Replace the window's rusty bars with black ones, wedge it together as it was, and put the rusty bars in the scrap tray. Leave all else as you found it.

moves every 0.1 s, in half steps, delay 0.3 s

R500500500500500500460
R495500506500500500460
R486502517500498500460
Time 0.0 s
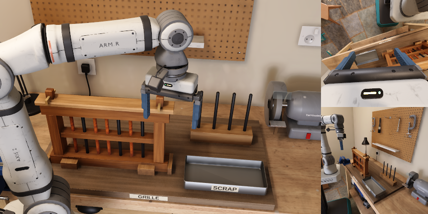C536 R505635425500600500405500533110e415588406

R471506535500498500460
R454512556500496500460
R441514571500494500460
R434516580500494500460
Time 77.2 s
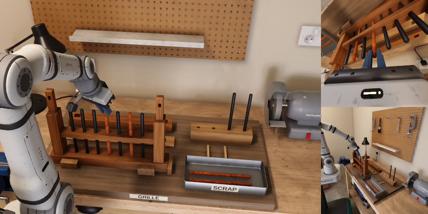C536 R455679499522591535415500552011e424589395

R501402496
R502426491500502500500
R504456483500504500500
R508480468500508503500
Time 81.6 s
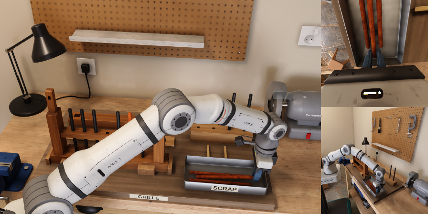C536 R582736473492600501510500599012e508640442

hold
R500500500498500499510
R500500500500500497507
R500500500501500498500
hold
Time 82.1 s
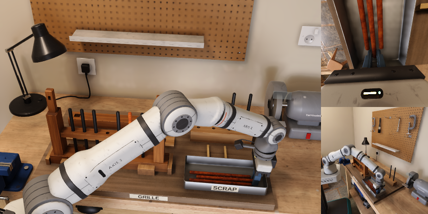C536 R582738473493600501510500599011e509640442

R501492498
R500480500
R500462500
R500448500
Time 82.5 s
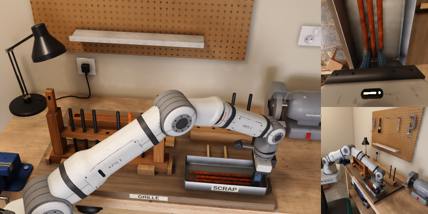C536 R582738473493600501510500599018e508640442

R497442503500498497512
R494442508501492496500
R489434514504484493500
R486418520505478488500
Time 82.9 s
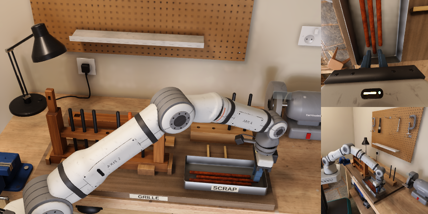C536 R583729473494600501510500599018e506635442

R482402524506474484500
R479398532504472483500
R478404539504472483500
R479410547507470482500
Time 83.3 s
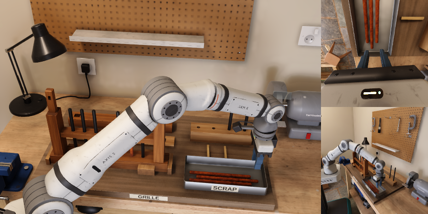C536 R581716476500600503499497600030e500627441

R477420559507468482500
R477432572505470481500
R477452587505470481500
R478468599507470482500
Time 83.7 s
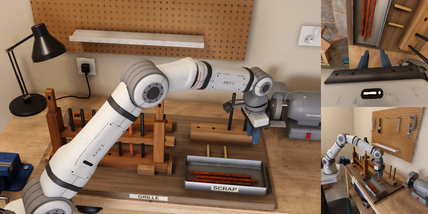C536 R576695485512599508477495597030e488615440

R479480602507470482500
R479490604507472482500
R481498596507476485500
R486502579506478487500
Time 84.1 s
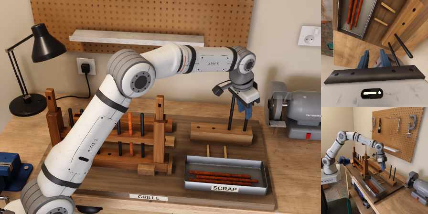C536 R571683506524595517452496588030e480611446

R493502556503482490500
R495506537502490494500
R501518530503494497500
R507530529
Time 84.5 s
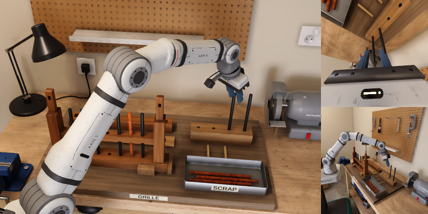C536 R568683525531592526437499578030e479614453

R511534525
R510532516
R508520506
R502508501
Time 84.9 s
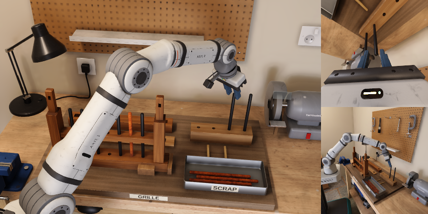C536 R568686531532591528434500575030e480617456

R500502500
hold
hold
R501498498500500500470
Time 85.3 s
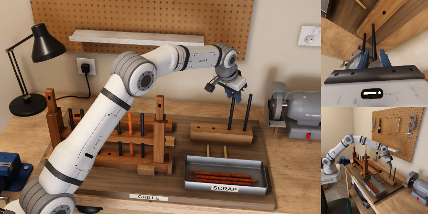C536 R570691533531591528434500575030e482620458

hold
R498500499
hold
hold
hold
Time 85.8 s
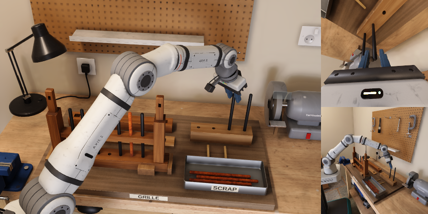C536 R570691533532591528434500575018e482620458

R500492500
R500480500
R500458500
R498432499
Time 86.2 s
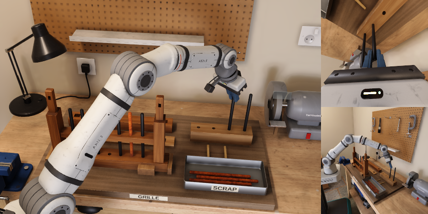C536 R570691533531591528434500575011e482620458

R493422496
R478430492
R452448486500496500500
R423462478500492500500
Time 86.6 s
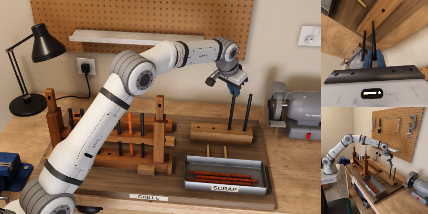C536 R570683533531591528434500575011e481618457

R402472471500492500500
R396474469500492500500
R396474469500492500500
R396474469499492502500
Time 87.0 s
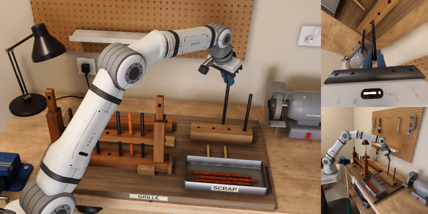C536 R560671530531591529432500573011e473610452

R396474469499492502500
R396476472500490500500
R395476473500490500500
R394476475499492502500
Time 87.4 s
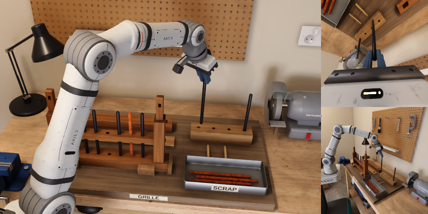C536 R534666523529591531427500568011e452595437

R393476479499492502500
R392480483500490500500
R391480488500492500500
R390480492499492502500
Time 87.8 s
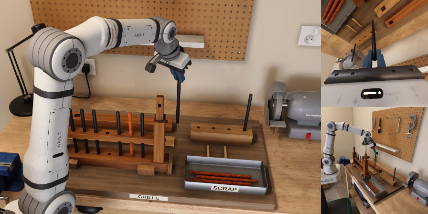C536 R511661517527591532423500564011e438589425

R390482495500492503500
R390482495502490501500
R391482488500490500500
R393484479500492500500
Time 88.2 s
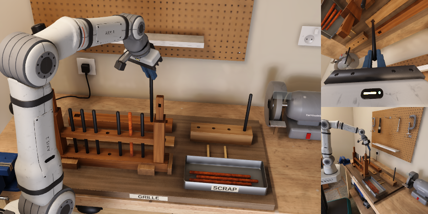C536 R490657515525591534419501559011e431588416

R408492463500494500500
R432500441499496502500
R457502436
R478502451
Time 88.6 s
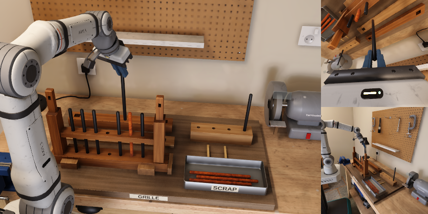C536 R467654513523591536416501554011e426588405

R490502474500500500500
R496502492
hold
hold
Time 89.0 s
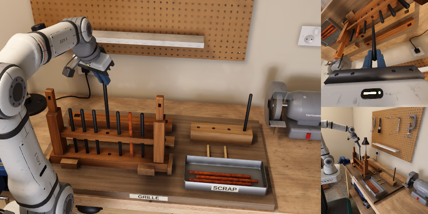C536 R456655501522591536415500552011e423589391

R500506500
R498514499
R498522499
R500526500
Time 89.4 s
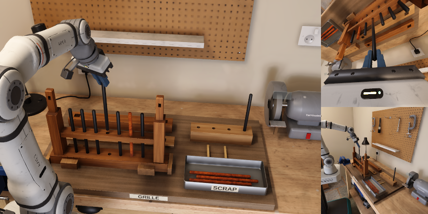C536 R455656500522591536415500552011e423590389

R500540500
R500556500
R500572500
R500580500
